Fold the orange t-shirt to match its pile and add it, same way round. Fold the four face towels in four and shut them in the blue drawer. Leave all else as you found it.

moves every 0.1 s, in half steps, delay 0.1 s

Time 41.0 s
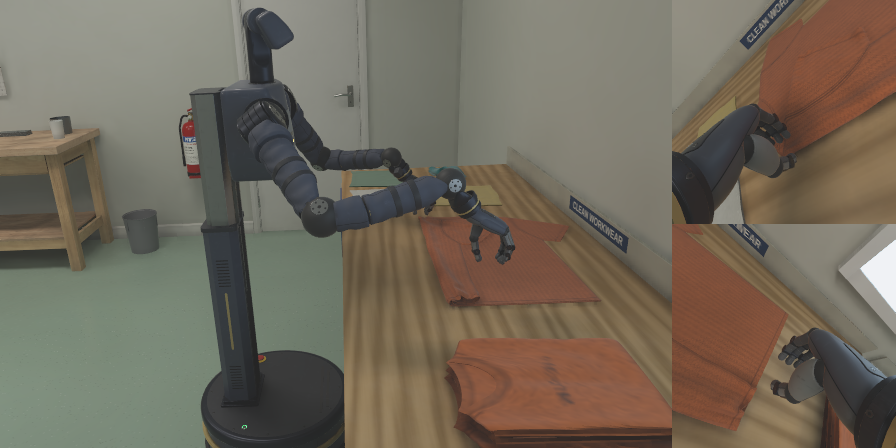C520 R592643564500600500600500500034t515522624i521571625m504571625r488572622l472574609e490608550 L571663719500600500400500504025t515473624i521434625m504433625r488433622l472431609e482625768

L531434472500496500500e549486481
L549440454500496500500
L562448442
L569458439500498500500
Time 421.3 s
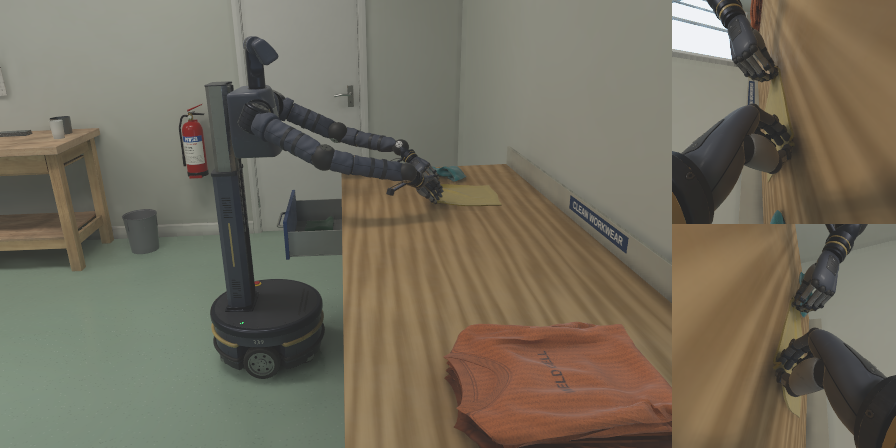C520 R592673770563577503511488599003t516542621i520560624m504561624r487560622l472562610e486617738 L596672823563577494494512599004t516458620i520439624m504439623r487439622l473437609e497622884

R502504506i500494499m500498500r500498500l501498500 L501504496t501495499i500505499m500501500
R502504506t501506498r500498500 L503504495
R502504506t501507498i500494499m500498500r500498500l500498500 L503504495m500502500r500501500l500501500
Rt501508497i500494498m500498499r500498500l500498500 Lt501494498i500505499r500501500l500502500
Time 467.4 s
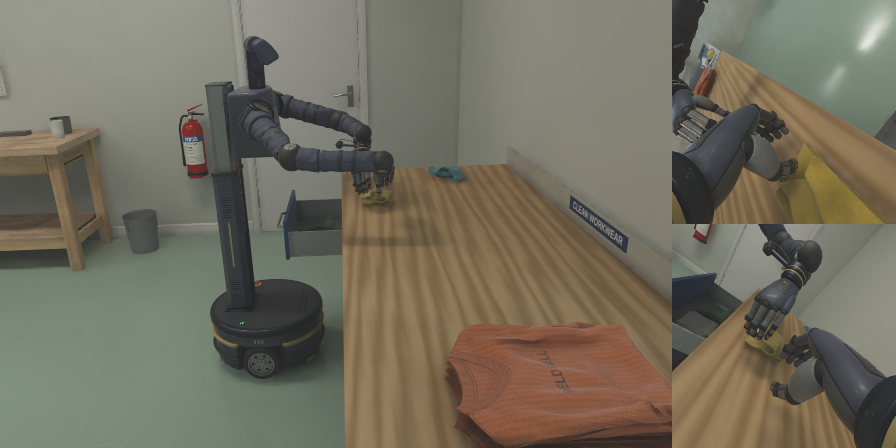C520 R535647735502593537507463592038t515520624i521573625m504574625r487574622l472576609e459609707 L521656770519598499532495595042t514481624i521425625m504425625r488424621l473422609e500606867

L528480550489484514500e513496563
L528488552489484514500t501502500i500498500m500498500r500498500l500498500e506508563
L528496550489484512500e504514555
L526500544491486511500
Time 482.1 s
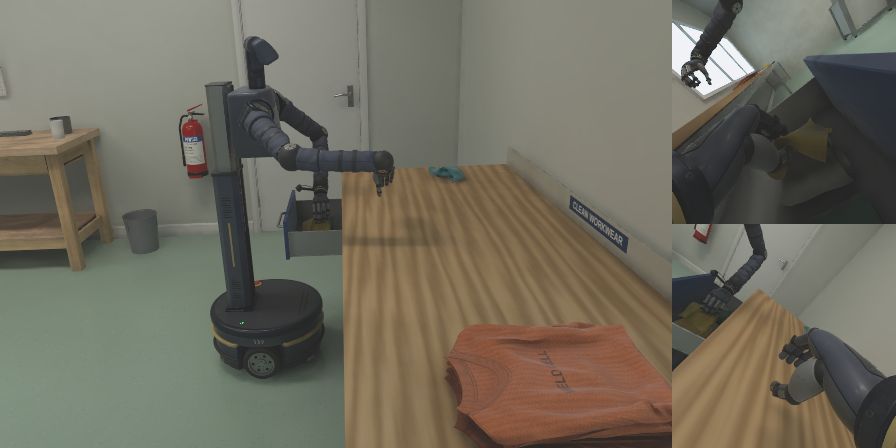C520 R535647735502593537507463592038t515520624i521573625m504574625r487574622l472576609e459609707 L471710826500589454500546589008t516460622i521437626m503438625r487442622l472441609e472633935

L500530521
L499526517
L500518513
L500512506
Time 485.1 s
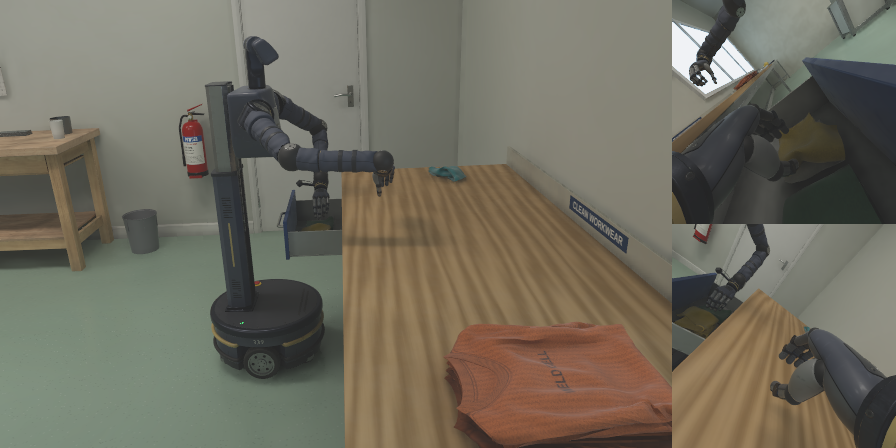C520 R535647735502593537507463592038t515520624i521573625m504574625r487574622l472576609e459609707 L471705836500590456500544590044t515482625i521423626m504424625r487423621l473421609e471625942

L502452499506500500500
L499458498507500502500
L499468498506500500500
L502478499
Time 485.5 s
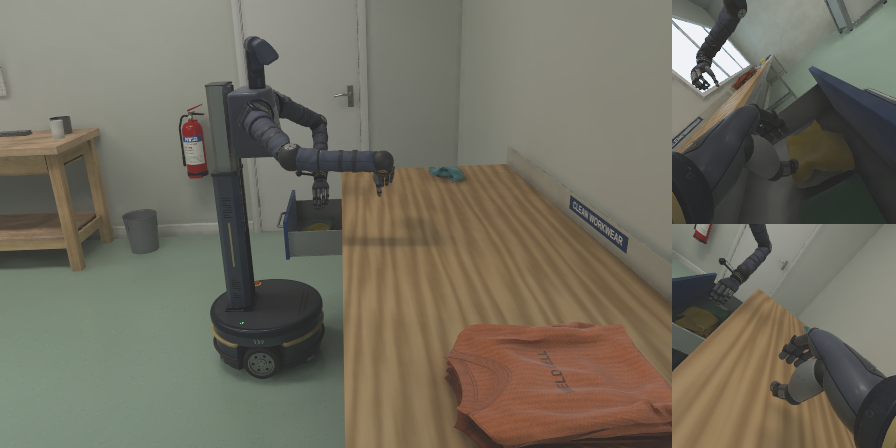C520 R535647735502593537507463592038t515520624i521573625m504574625r487574622l472576609e459609707 L471695836500592462499538592044t515482625i521423626m504424625r487423621l473421609e471620946

hold
L500498500
hold
hold
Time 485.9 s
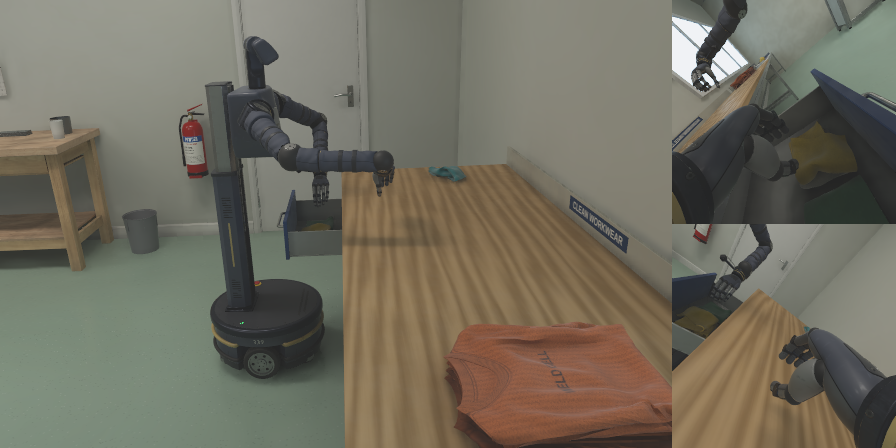C520 R535647735502593537507463592038t515520624i521573625m504574625r487574622l472576609e459609707 L472692836500593463500537593044t515482625i521423626m504424625r487423621l473421609e471619946

R493500506t500498500i500502500m500502500r500502500l500502500 L499498502
R488500514 L500498508
R477500528 L500494515
R467500537500502500500 L502492520
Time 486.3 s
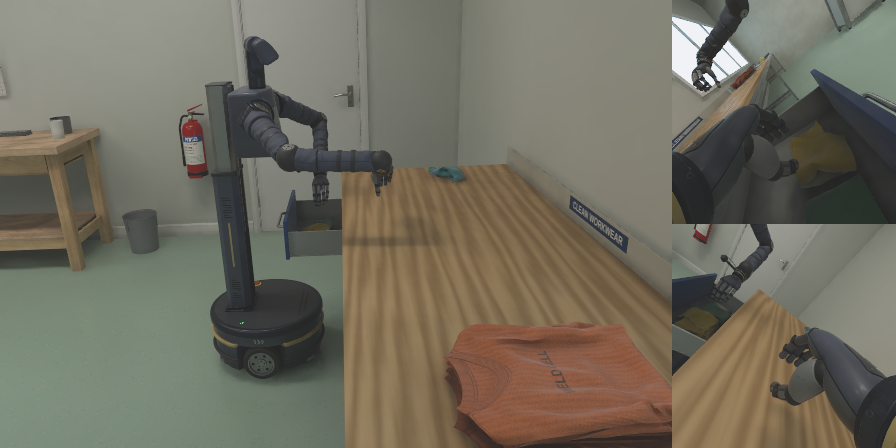C520 R533647737502593537507463592041t514519624i521575625m504575625r487576622l472577609e458609706 L471691837500593463500537593044t515482625i521423626m504424625r487423621l473421609e471618947

R461500545e451488475 L501490525
R461500549500502500500 L499488525
R459502550500502500500 L500488527
R459502550500504500500 L502490527
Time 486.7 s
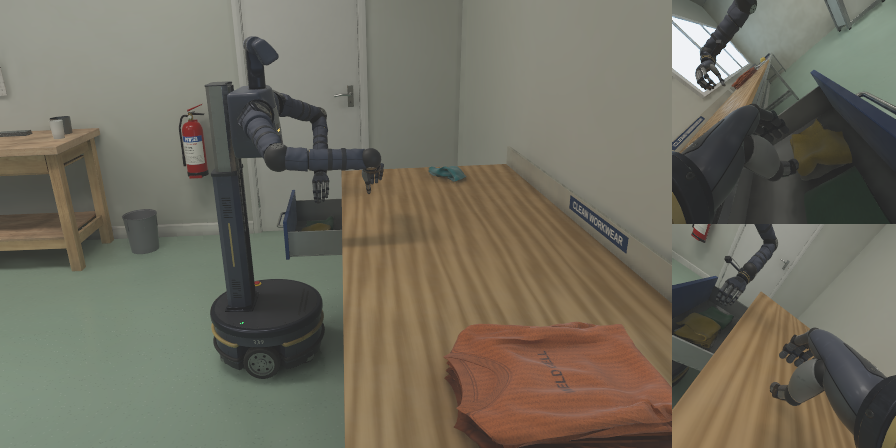C520 R525648747503593537509463593042t514519624i521575625m504575625r487576622l472578609e449607702 L471689842500593463500537593044t515482625i521423626m504424625r487423621l473421609e471613950

R460502548 L502490527
R460502548500502500500 L500488527
R460502548500502500500 L500488527
R460504548500502500500 L500490529
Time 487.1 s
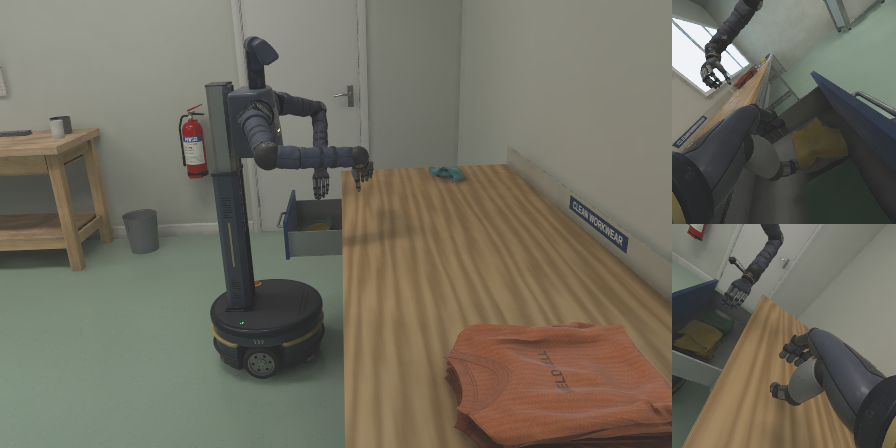C520 R516648758504593536511464593042t514519624i521575625m504575625r487576622l472578609e441604698 L472687849500593463499537593044t515482625i521423626m504424625r487423621l473421609e471605953

R462504547500502500500 L501490525
R464504546500502500500 L502492520
R463506544500504500500 L501494516
R463506544t501498500i500502500m500502500r500502500l500502500 L499496511
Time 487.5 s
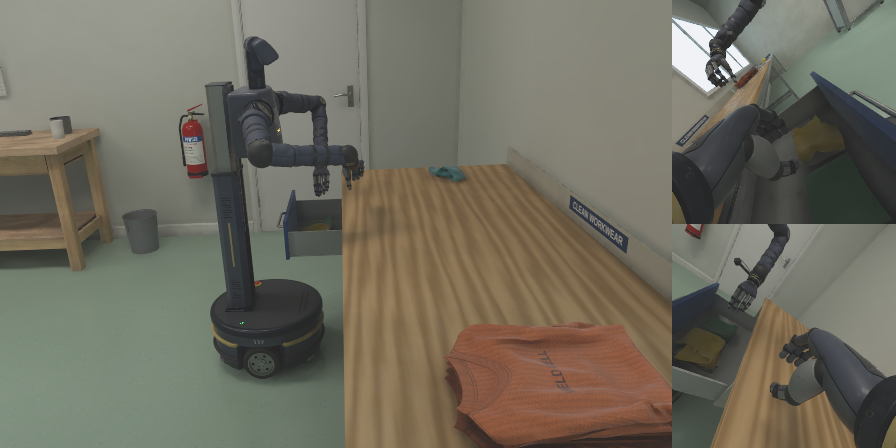C520 R508649768504593535512464593042t514519624i521575625m504575625r487576622l472578609e436602697 L472685854500593463500537593044t515482625i521423626m504424625r487423621l473421609e471599954

R461508545500502500500 L499498504
R462510547500502500500
R461516549500504500500t500499500
R459522550
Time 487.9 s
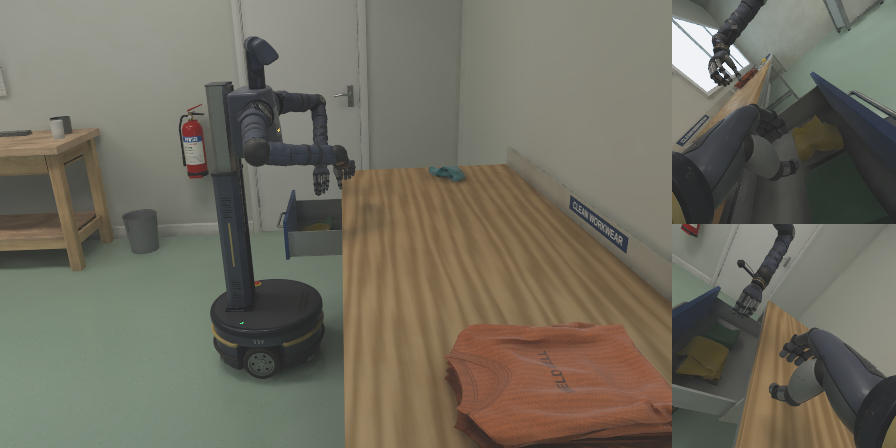C520 R499651778505594535514465592045t515517624i521577625m504577625r487578622l472579609e432600696 L472684855500593463500537593044t515482625i521423626m504424625r487423621l473421609e471597955

R458528548500502500500
R460532548500502500500
R462536547500504500500
R463538544
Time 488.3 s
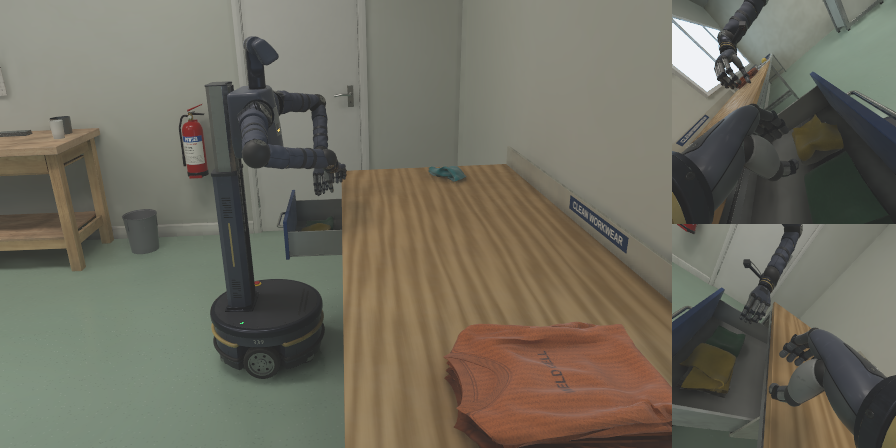C520 R490658789506594534517465592045t515517624i521577625m504577625r487578622l472580609e432602696 L472684855500593463500537593044t515482625i521423626m504424625r487423621l473421609e471597955

R467540541500502500500e510518505
R470542538498502501500
R476542532498504501500
R481542527
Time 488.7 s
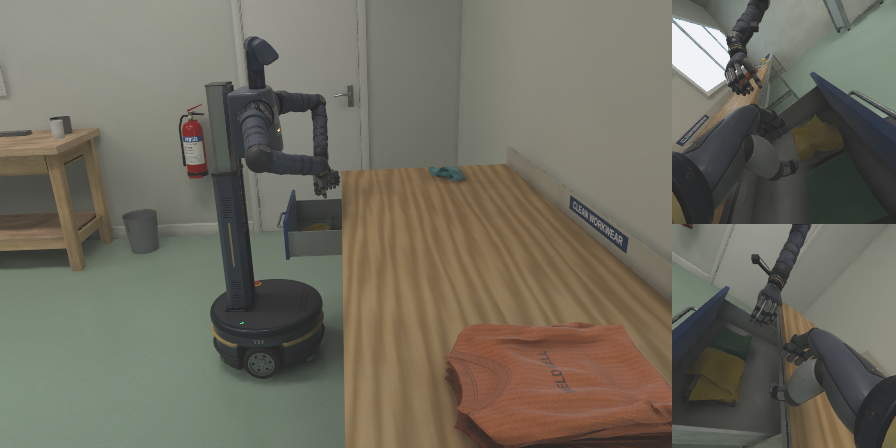C520 R483667797506594534519466592045t515517624i521577625m504577625r487578622l472580609e433606697 L472684855500593463500537593044t515482625i521423626m504424625r487423621l473421609e471597955

R485544519499502498500
R488546516499502498500
R491550513500502500500
R493554512500502500500
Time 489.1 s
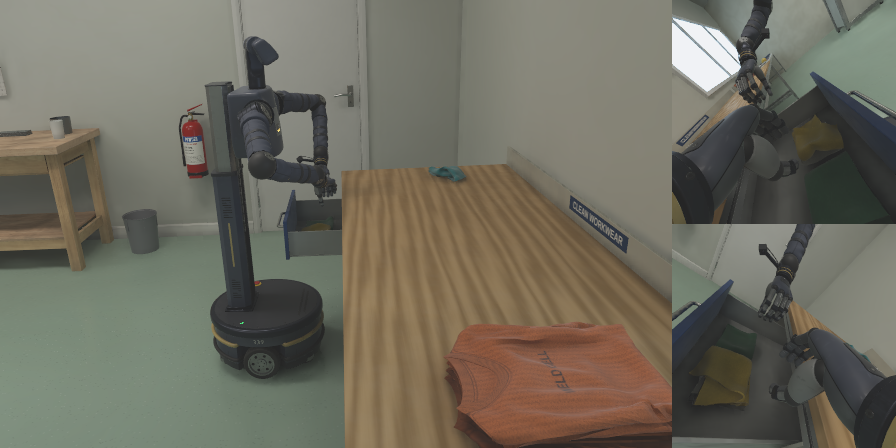C520 R480677802507594533520466592045t515517624i521577625m504577625r487578622l472580609e435613699 L472684855500593463500537593044t515482625i521423626m504424625r487423621l473421609e471597955

R493558511500502500500
R493560511500502500500
R496564507
R495566506500502500500
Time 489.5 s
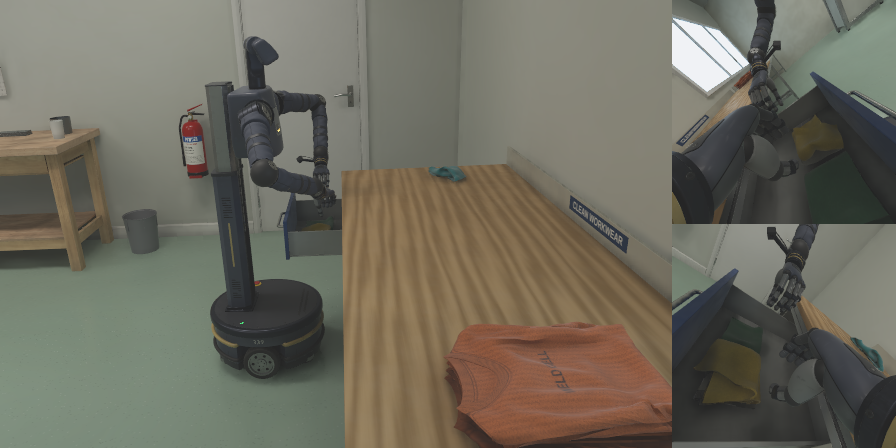C520 R479690804507594533522466592045t515517624i521577625m504577625r487578622l472580609e436620703 L472684855500593463500537593044t515482625i521423626m504424625r487423621l473421609e471597955

R497562505
R497556503500502500500
R498542501
R500526500
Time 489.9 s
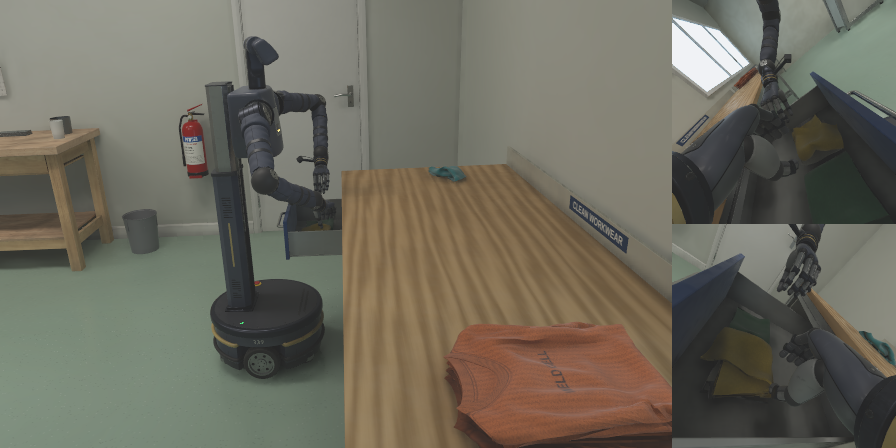C520 R478703805507594533523466591045t515517624i521577625m504577625r487578622l472580609e435628707 L472684855500593463500537593044t515482625i521423626m504424625r487423621l473421609e471597955

R500512500
R500504500
hold
hold
R500504500
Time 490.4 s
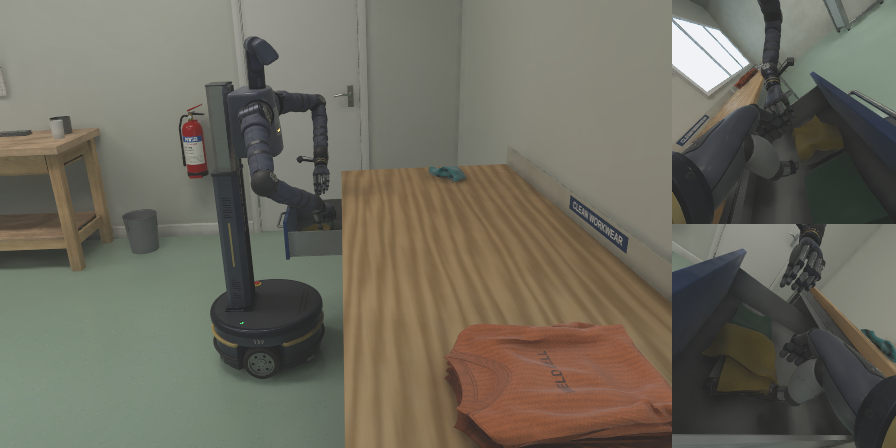C520 R478705805508594533523466591045t515517624i521577625m504577625r487578622l472580609e434630708 L472684855500593463500537593044t515482625i521423626m504424625r487423621l473421609e471597955

R500508500
R501514502
R502518506
R502522508
